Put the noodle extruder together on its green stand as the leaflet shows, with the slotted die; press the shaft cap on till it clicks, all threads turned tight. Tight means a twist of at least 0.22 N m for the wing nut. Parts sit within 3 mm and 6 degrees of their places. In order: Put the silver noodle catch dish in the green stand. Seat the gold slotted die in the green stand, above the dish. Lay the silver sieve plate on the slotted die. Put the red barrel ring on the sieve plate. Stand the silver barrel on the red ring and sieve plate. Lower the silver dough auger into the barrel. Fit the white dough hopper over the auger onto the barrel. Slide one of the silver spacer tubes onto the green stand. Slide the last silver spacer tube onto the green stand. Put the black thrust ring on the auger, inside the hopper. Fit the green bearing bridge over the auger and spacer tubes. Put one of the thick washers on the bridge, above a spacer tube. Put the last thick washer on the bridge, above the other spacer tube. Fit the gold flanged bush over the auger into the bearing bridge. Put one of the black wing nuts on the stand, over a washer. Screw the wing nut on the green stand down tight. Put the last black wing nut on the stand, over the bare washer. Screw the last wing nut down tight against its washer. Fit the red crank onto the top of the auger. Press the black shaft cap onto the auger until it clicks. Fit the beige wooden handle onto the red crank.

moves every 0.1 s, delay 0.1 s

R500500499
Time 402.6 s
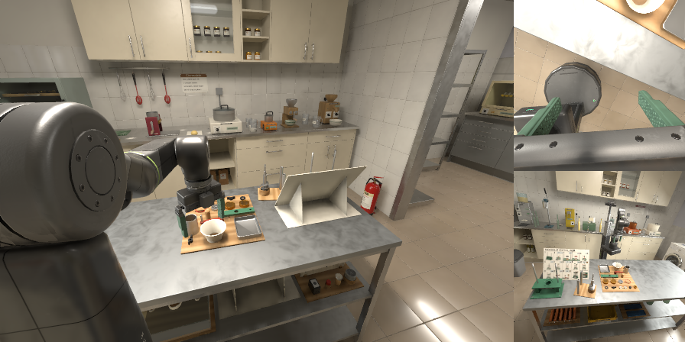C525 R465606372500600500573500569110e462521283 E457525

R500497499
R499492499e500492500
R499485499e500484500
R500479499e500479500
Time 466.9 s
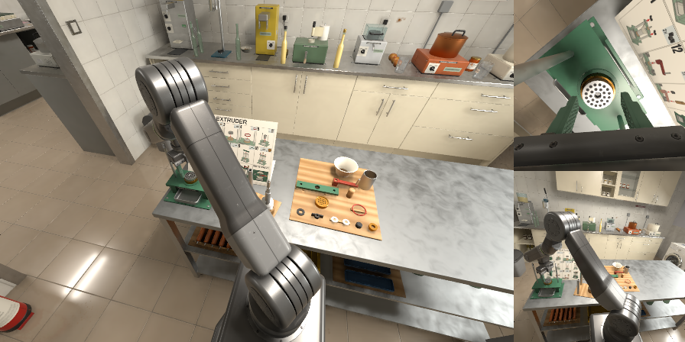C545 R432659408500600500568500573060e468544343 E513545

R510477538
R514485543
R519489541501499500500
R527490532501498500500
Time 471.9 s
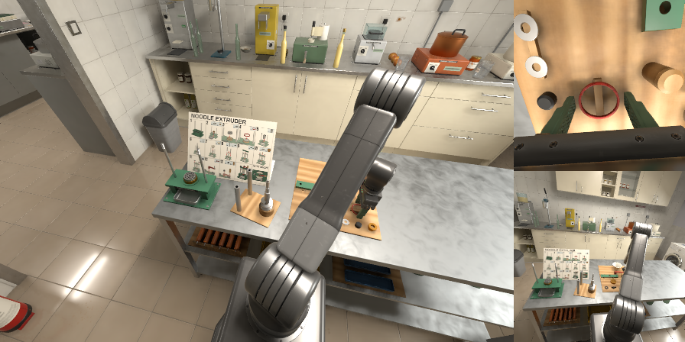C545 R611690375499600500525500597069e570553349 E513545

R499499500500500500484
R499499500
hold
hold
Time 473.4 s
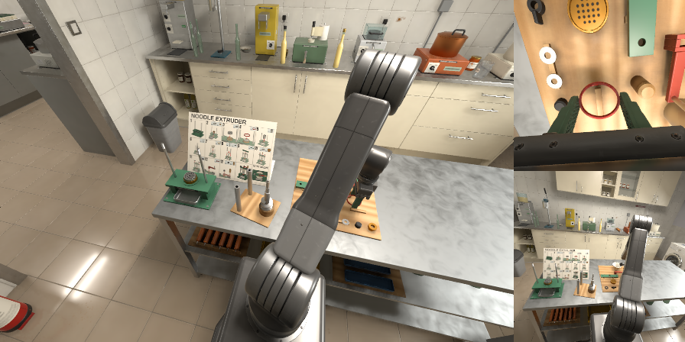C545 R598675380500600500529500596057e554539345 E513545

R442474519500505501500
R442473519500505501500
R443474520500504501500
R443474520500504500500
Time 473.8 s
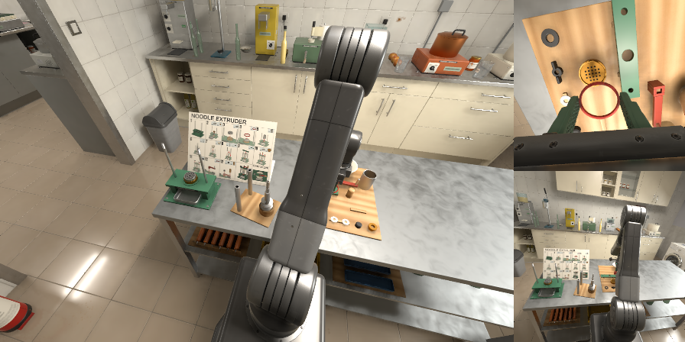C545 R573664388500600500536500593057e537531342 E513545

R442475520500505500500
R441476520500505501500
R441478521500505501500
R441480521500505501500
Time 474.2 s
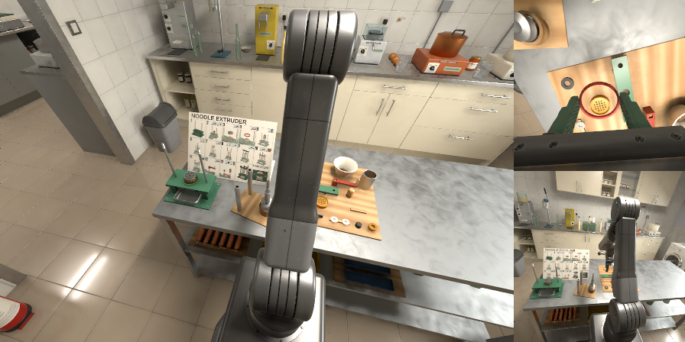C545 R548653398501600500542500591057e522527338 E513545

R440482521500504501500
R440485520500504501500
R439487521501505501500
R439489521501505501500
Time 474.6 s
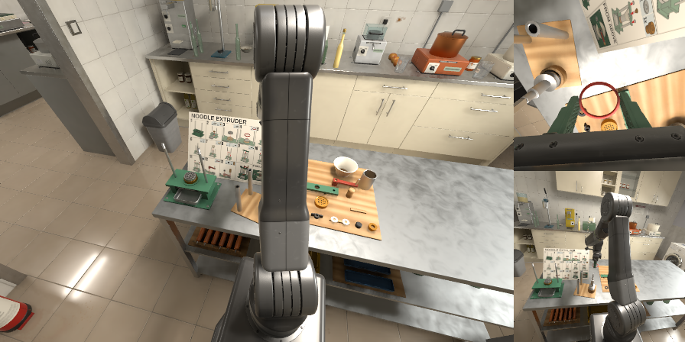C545 R522646407500600500549500587057e511527338 E513545

R439491521500505500500
R439494521500505500500
R438496522500505501500
R439497521500505501500
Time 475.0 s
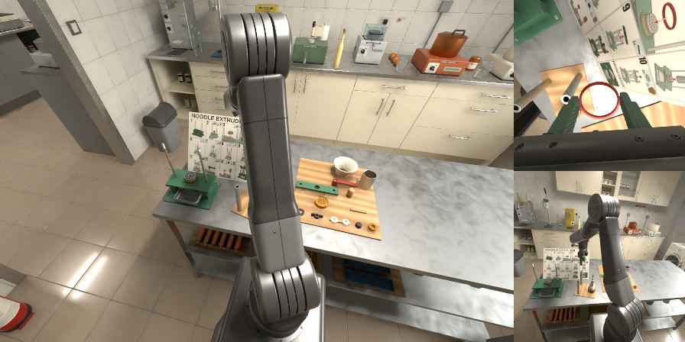C545 R495643417501600500555500583057e499531342 E513545

R439499521500505501500
R439500521501505501500
R439501521501505501500
R439501520500505500500
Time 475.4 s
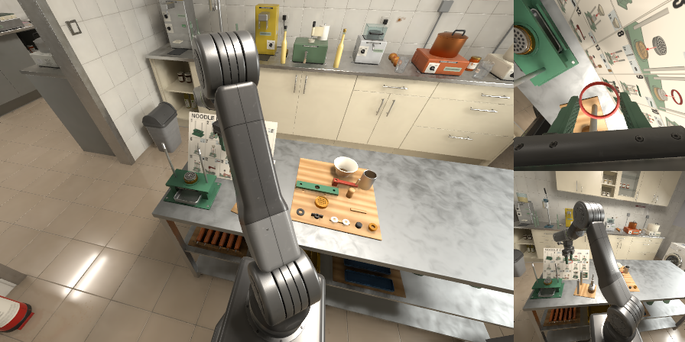C545 R468643426500600500562500579057e485540348 E513545

R440501518500505500500
R447502507501504501500
R455504493501503501500
R466506476500502501500
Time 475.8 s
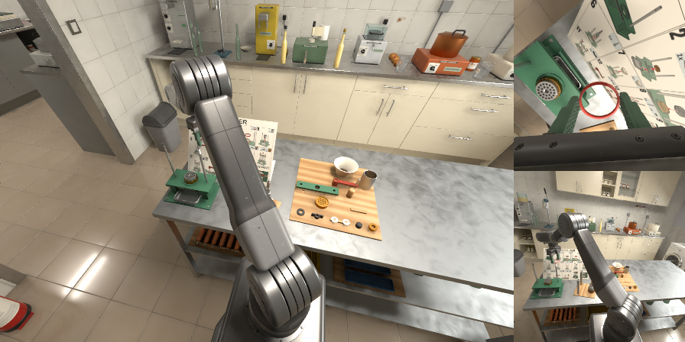C545 R444644431501600500567500574057e473549351 E513545

R475507463
R484509456
R489513454
R492523461500501500500
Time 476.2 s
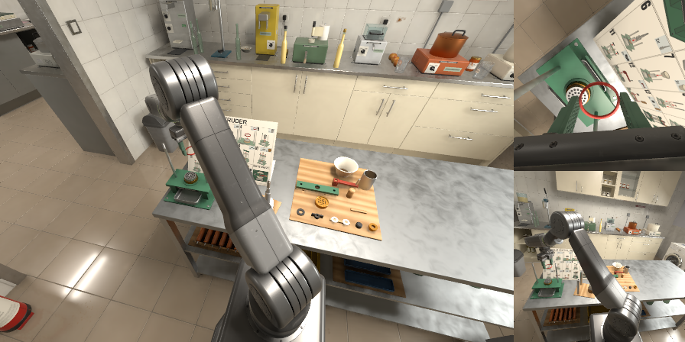C545 R433648416500600500568500574057e469543343 E513545

R494532471
R498532483
R500525493
R501514498
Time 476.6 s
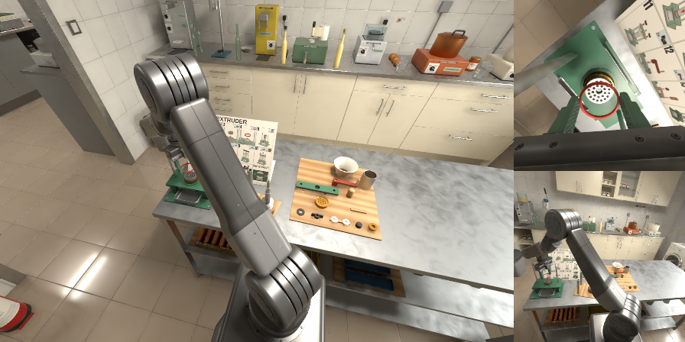C545 R431661406500600500569500573057e466545342 E513545

hold
hold
hold
hold
hold
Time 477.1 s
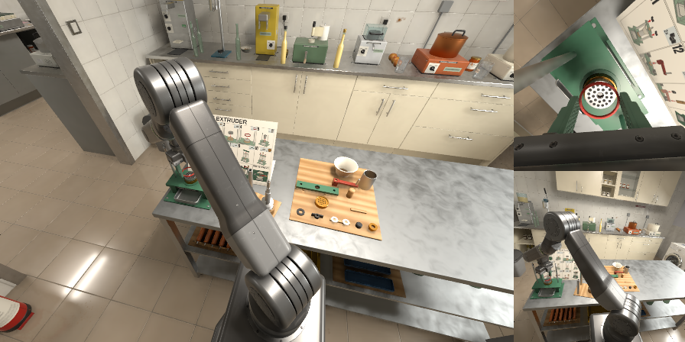C545 R431663406500600500568500573057e465546342 E513545

R502499499
hold
R502499499
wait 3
R501504498
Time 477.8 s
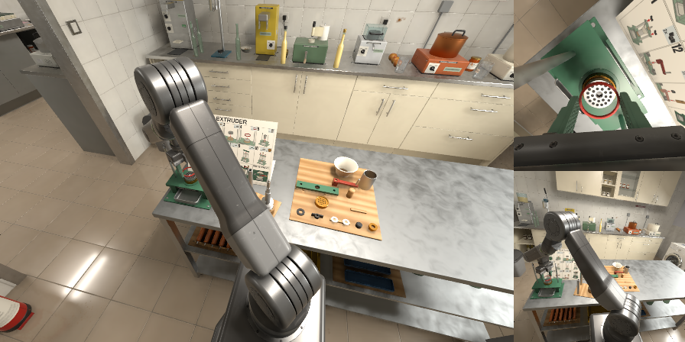C545 R431663406500600500568500573057e465546342 E513545

R501509498
R501510499
R501509499
R501508499
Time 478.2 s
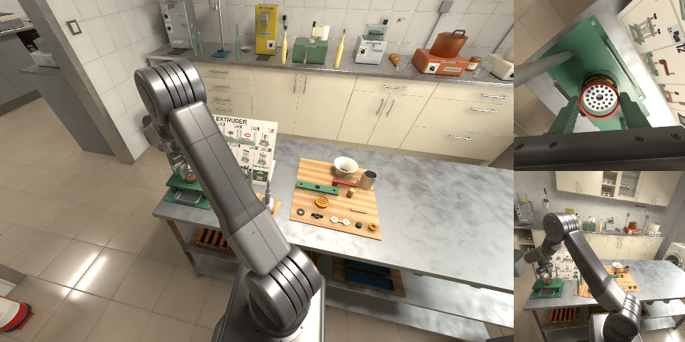C545 R431667406500600500568500573057e464548344 E513545

R500506499
R500503499
hold
hold
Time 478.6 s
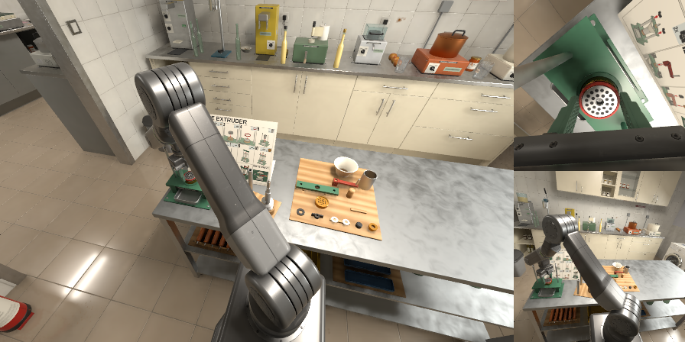C545 R431670405500600500568500573057e464549344 E513545

hold
R501502499
R501504499
R501503499
hold
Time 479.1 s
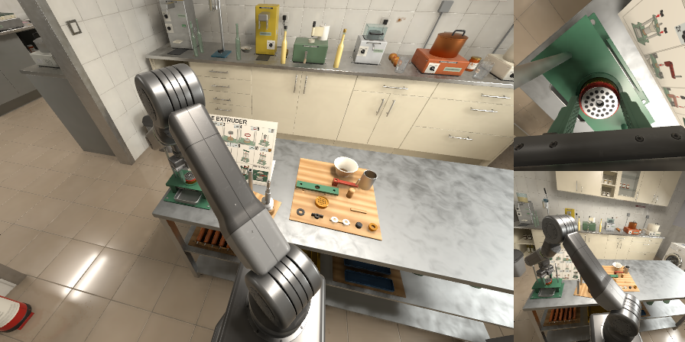C545 R431671405500600500568500573057e463549345 E513545

hold
R501500499500499500511
hold
hold
hold
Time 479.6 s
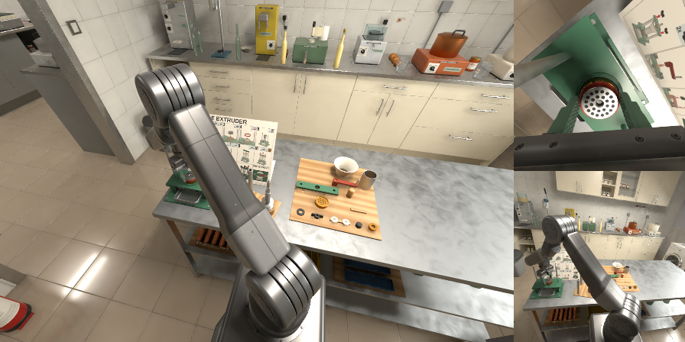C545 R431671405500600500568500573068e463550345 E513545

hold
hold
R501488499
R501476499
R501463500
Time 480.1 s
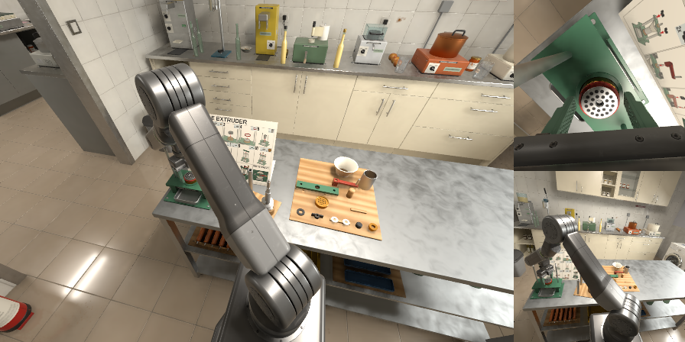C545 R432668405500600500568500573068e465547343 E513545

R501456502
R503453510
R505457519
R507467528
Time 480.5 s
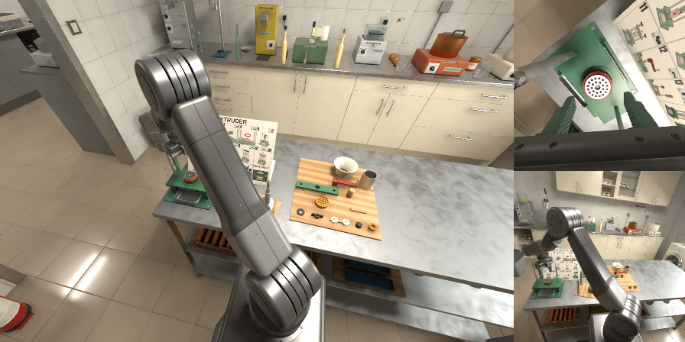C545 R432649409500600500568500573068e470541340 E513545

R508477533
R508487528
R507493521
R510493523
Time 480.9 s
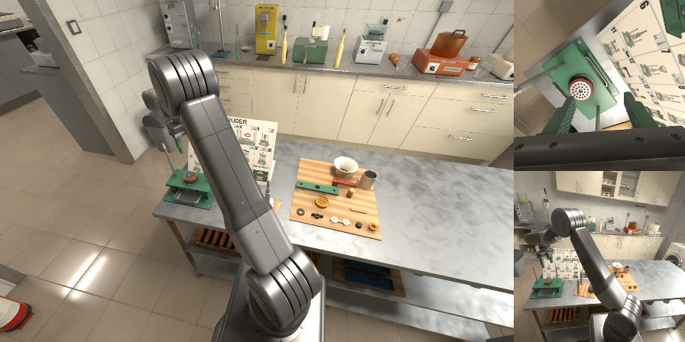C545 R435641421500600499568500573068e472544346 E513545

R517491529
R529489528
R539486521
R550485509501501500500
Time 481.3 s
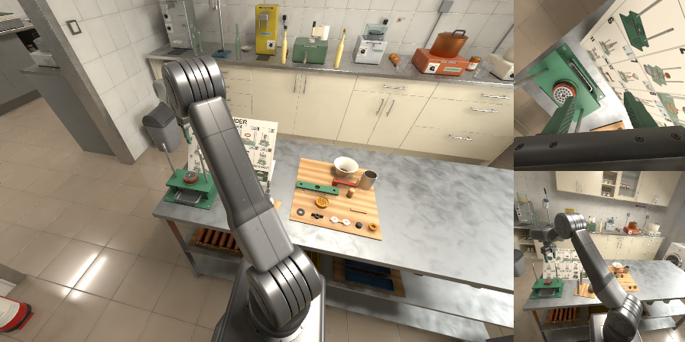C545 R445637433500600499568500573068e477547351 E513545

R558485498
R562484492
R562484491
R562485491
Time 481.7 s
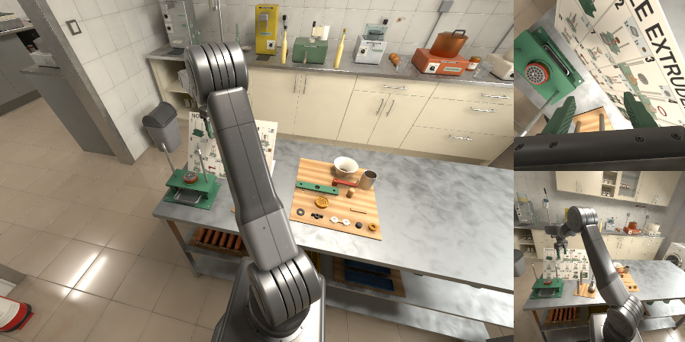C545 R470631433500600500568500573068e490537348 E513545

R563486490
R564487490
R564488490
R564491490500501500500
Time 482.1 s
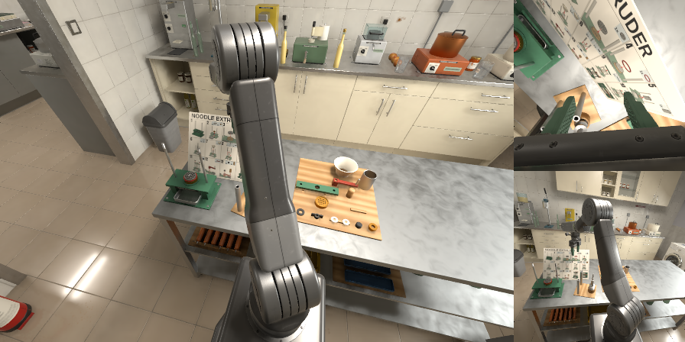C545 R497625429500600500568500573068e503531343 E513545

R564494490
R564497491
R564500491
R564503490
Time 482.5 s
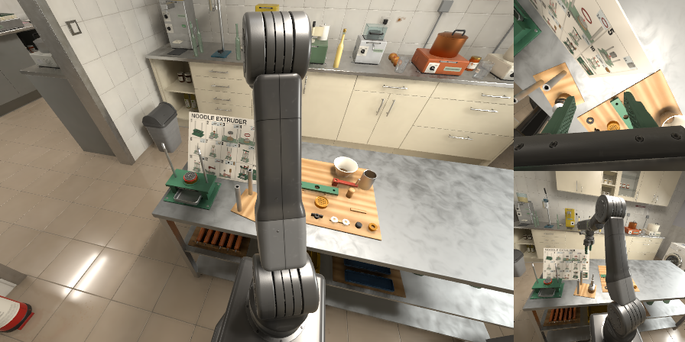C545 R525623425499600500569500572068e515528340 E513545

R564506490
R563510490500501499500
R562513491
R562516491
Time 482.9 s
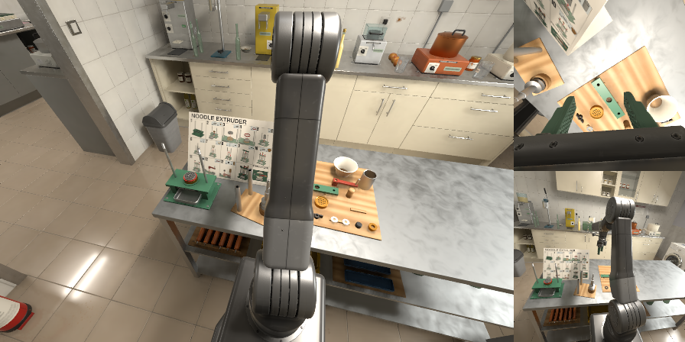C545 R552627422500600500570500572068e527530342 E513545

R561519491
R560522491
R559523491
R558524491
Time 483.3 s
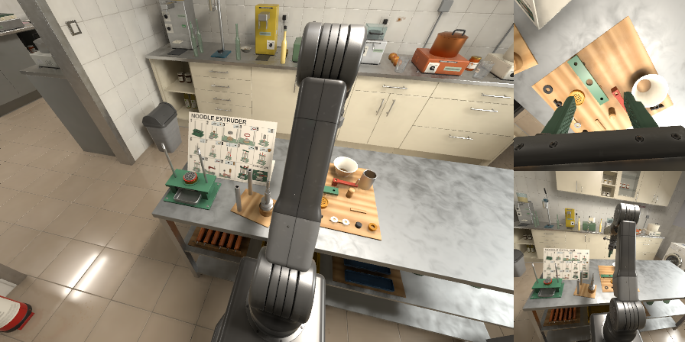C545 R579636418500600500570500572068e540536347 E513545

R557525491
R557526491500501499500
R558526492
R558526492
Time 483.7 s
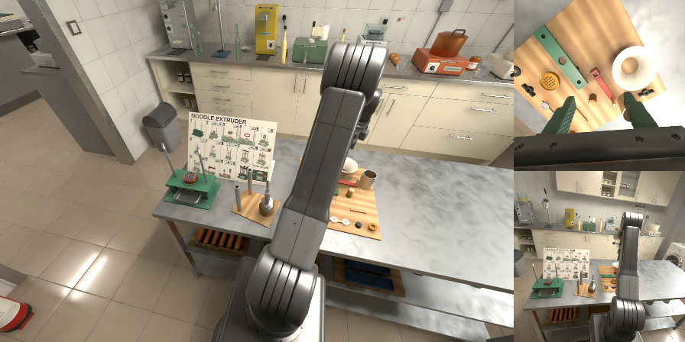C545 R604647414500600500570500571068e555546352 E513545

R556525492
R548524492
R537524494
R522523496
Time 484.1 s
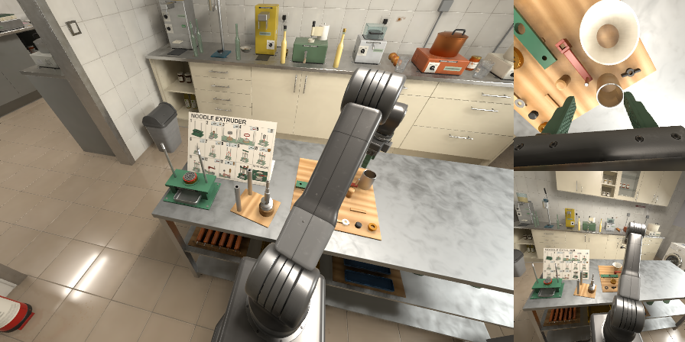C545 R627659411500600500570500571068e568558355 E513545

R509520498
R502512499
hold
hold
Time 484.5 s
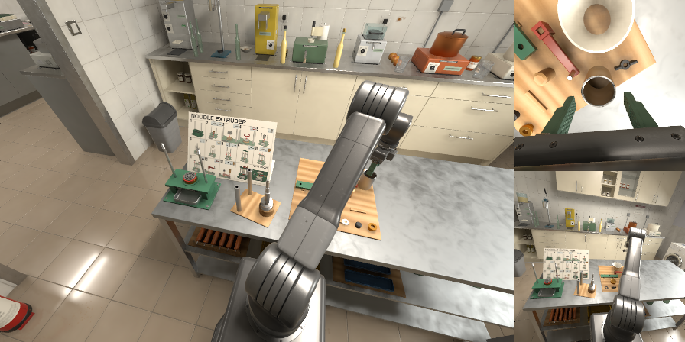C545 R632666411500600500570500571068e571562356 E513545

hold
hold
hold
R497499499
hold
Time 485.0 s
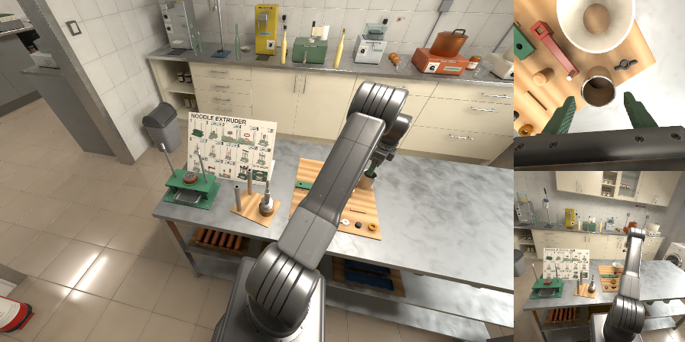C545 R631666411500600500570500571068e571562356 E513545

R498498500
hold
hold
R499506499
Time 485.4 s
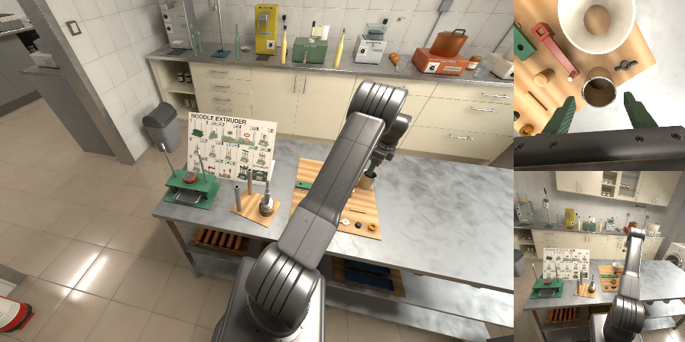C545 R631666411500600500570500571068e571562356 E513545

R499514499
R499521499500500501500
R499523499
R499521499
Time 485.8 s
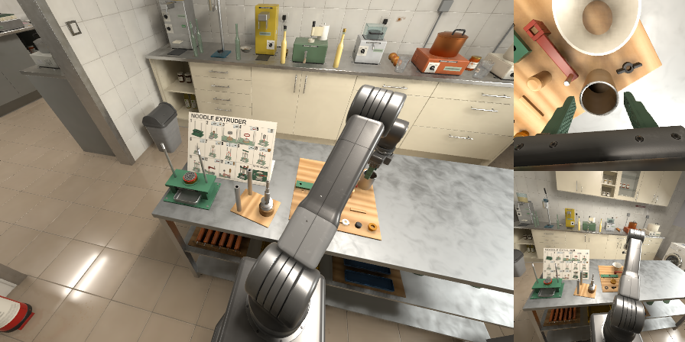C545 R631674411499600500570501571068e573566358 E513545

R498515499
R498508499
hold
hold
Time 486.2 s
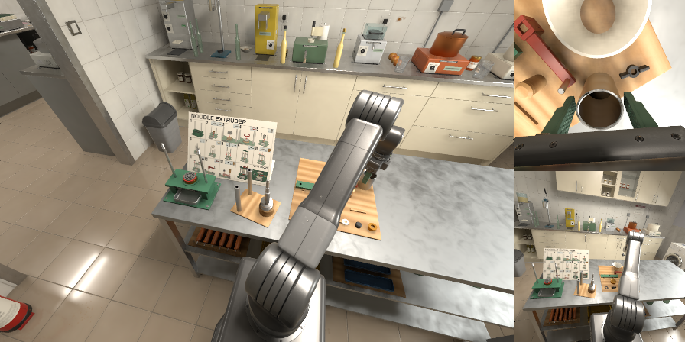C545 R631679411499600500570501571068e573569359 E513545

R499499499500501500460
R499499499500501500460
R499499500500500500460
R499499500500500500460
R499499499500500500490
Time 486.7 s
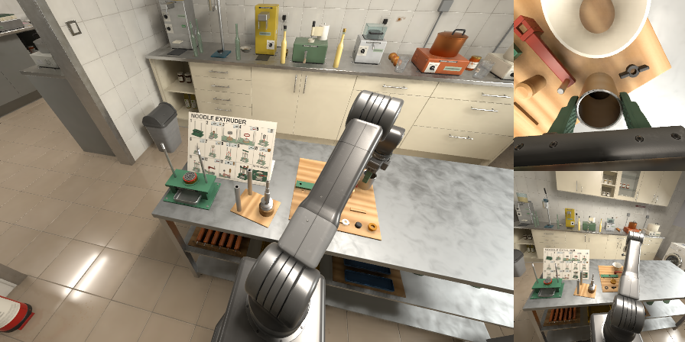C545 R631679411499600500571501571057e573569360 E513545

R499499499501500500490
R499499499500500500490
hold
hold
hold
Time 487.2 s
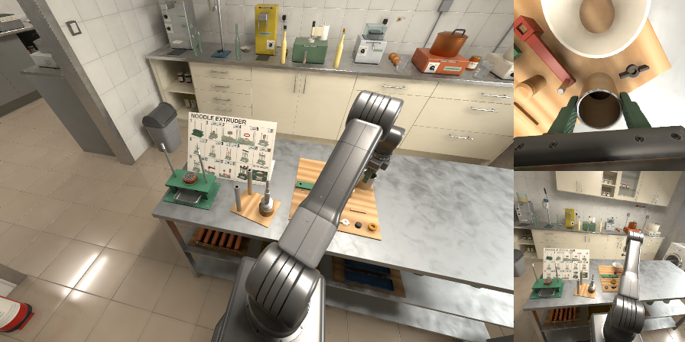C545 R631679411499600500571501571057e573569359 E513545

hold
R499488499
R497475500
R490461500
R481455500
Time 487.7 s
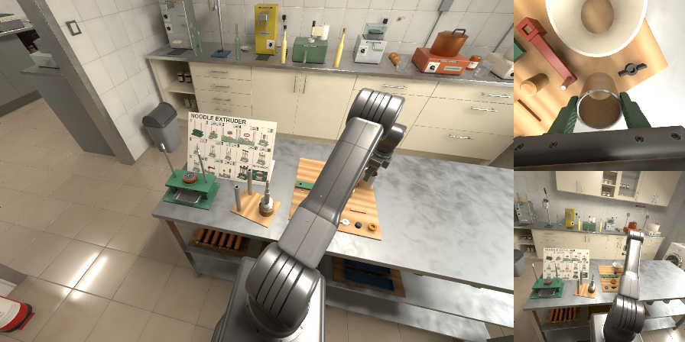C545 R630673411499600500571501571057e571563357 E513545

R470458501
R459465502
R448470502500499500500
R441471503
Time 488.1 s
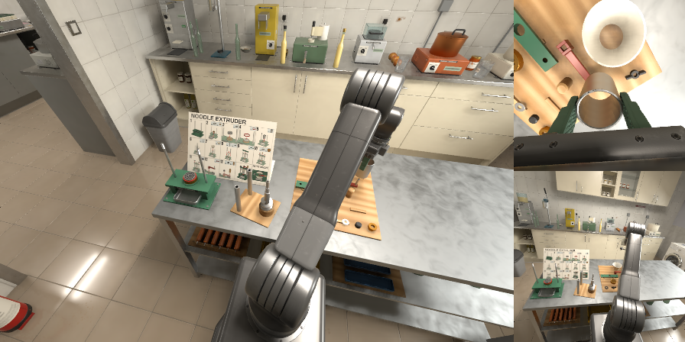C545 R616656411499600500571501571057e559549353 E513545

R438472503
R437472502
R437472502
R438472502
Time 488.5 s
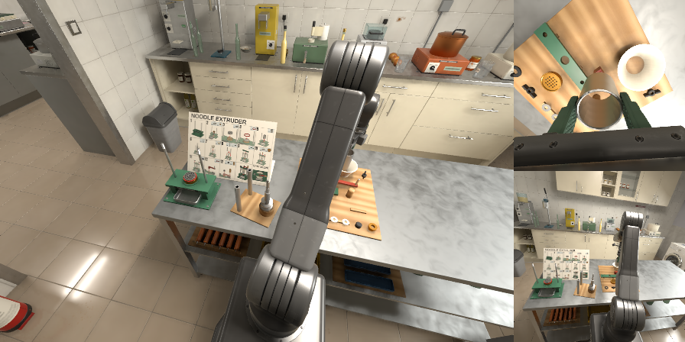C545 R589645413500600500570500571057e542536347 E513545

R438473503500499500500
R437475503
R436478503
R435481503
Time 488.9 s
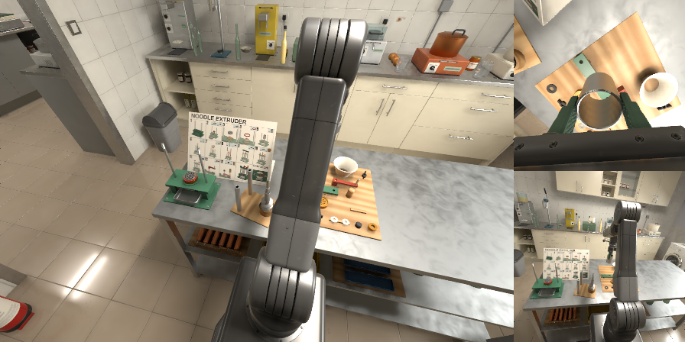C545 R563634414500600500569500572057e528528340 E513545

R434485503
R434487502
R434490502
R433494503
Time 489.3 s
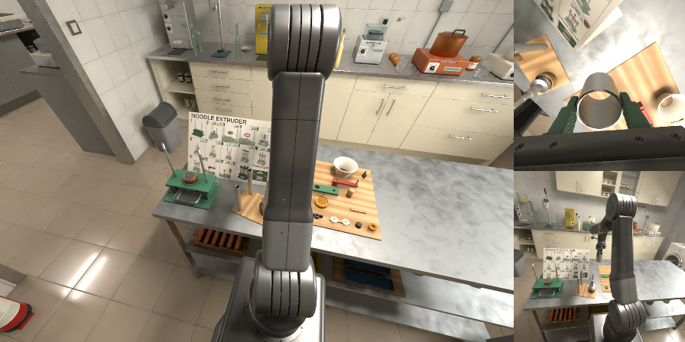C545 R534628416500600500569500572057e516525335 E513545

R433497504
R433500503500499500500
R434504503
R434507503
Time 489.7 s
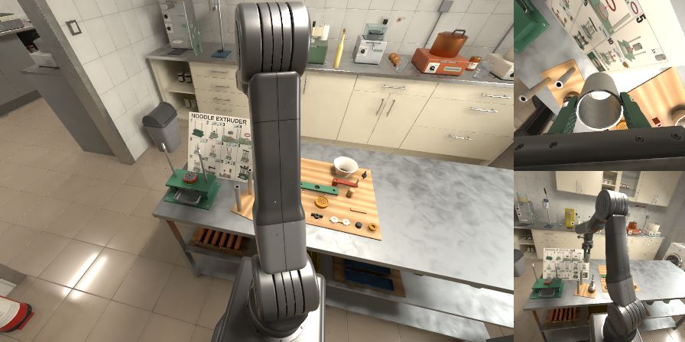C545 R505628417501600500569500573057e504526336 E513545

R435509503
R435511503
R435513503
R435514503
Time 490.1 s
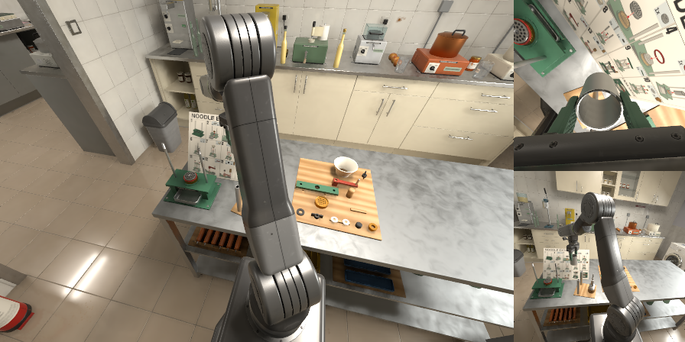C545 R477633419501600500569500573057e491531339 E513545

R435514503501499501500
R437513502
R443513497
R450514490
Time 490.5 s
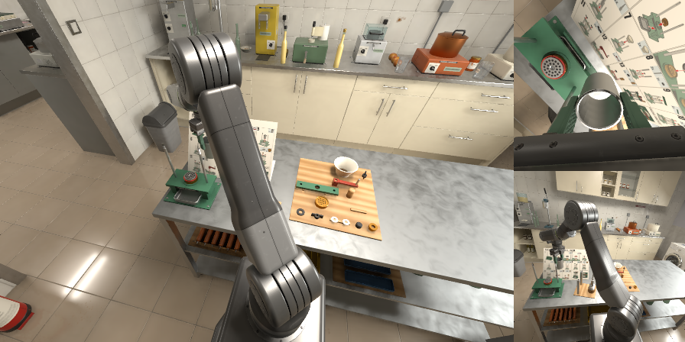C545 R449639420500600500568499573057e478539343 E513545

R460516479
R469516470
R481513469
R490509474
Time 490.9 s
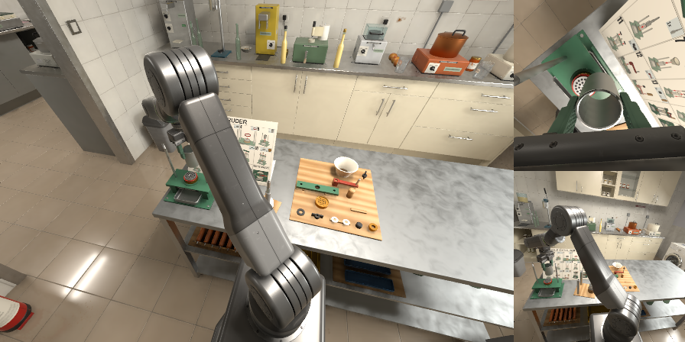C545 R433647410500600501568499573057e470540339 E513545

R497504486
R500500495
hold
hold
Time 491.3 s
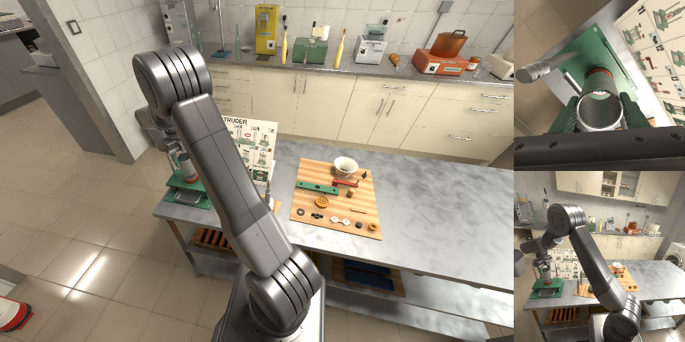C545 R431649405500600501568500573057e469540337 E513545

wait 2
R502498499
R503498498
hold
R501498499
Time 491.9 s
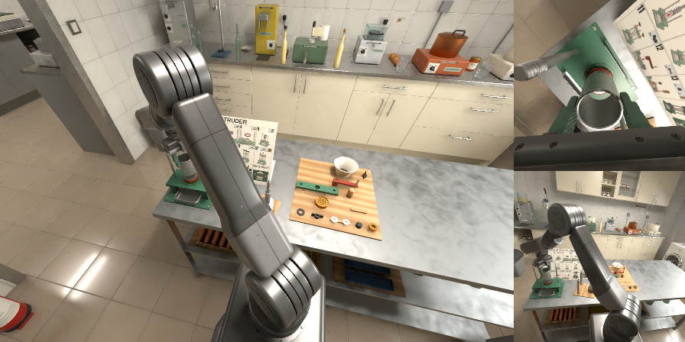C545 R432649405500600500568500573057e470539337 E513545

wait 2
R501504499
R501510498
R501513498
R500511499
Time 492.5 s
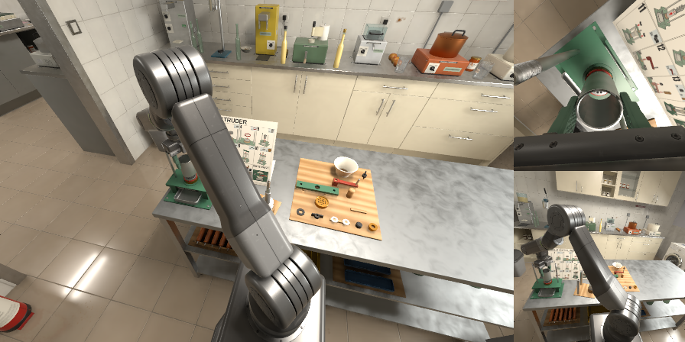C545 R432652405500600500568500573057e469541339 E513545

R500508499
R501506499
hold
R501500499
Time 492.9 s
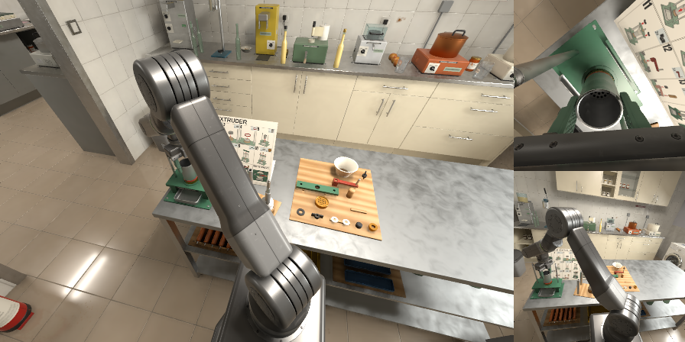C545 R431656405500600500568500573057e468542340 E513545

R501500499500500500500
hold
R501498499
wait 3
R501499499500500500511
hold
hold
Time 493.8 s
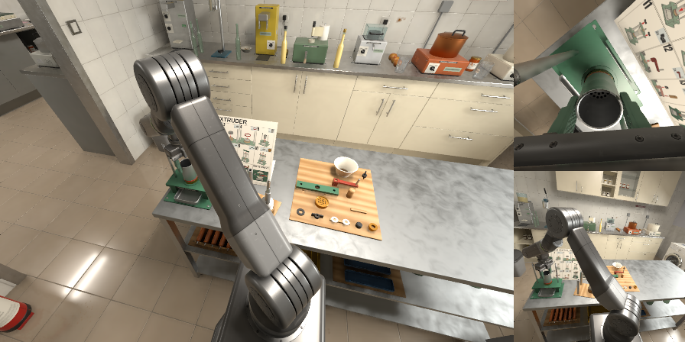C545 R432656405499600500568500573057e468542340 E513545

hold
hold
hold
R500489499
R501477499
